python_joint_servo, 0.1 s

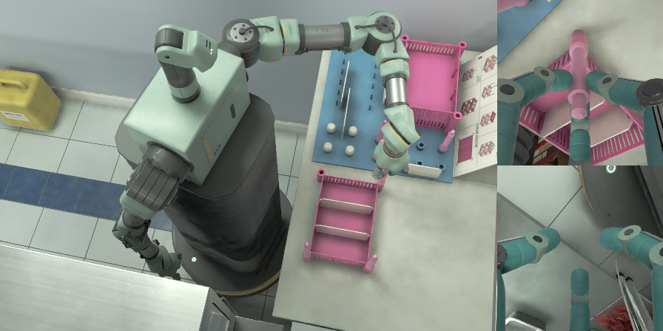R joints -26 11 -8 38 -141 18 118, -71 -290 479, -3 7 -100, 89 46 0, 40, tips 0 -28 147, 24 14 147, -24 14 147. L joints 82 39 -92 101 -129 101 38, 498 192 1014, 1 -1 -100, 99 12 1, 15, tips 0 14 145, 14 -8 145, -13 -8 145. Torso joints 502. Base. Camera 525 -447 2428, -25 31 -92, 88 47 -8
right.servo_j([-0.458, 0.193, -0.146, 0.666, -2.462, 0.309, 2.064])
right.gripper.move(0.040)
right.move_thumb(0.000, -0.028, 0.147)
right.move_index(0.024, 0.014, 0.147)
right.move_middle(-0.024, 0.014, 0.147)
left.servo_j([1.423, 0.686, -1.597, 1.768, -2.258, 1.761, 0.661])
left.gripper.move(0.015)
left.move_thumb(0.000, 0.014, 0.145)
left.move_index(0.014, -0.008, 0.145)
left.move_middle(-0.013, -0.008, 0.145)
torso.move(0.502)
base.move(0.000, 0.000, 0.000)

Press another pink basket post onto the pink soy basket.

right.servo_j([-0.458, 0.194, -0.147, 0.666, -2.461, 0.308, 2.063])
left.servo_j([1.457, 0.689, -1.592, 1.777, -2.241, 1.790, 0.652])
left.gripper.move(0.019)
left.move_thumb(0.000, 0.017, 0.145)
left.move_index(0.016, -0.010, 0.145)
left.move_middle(-0.016, -0.009, 0.145)
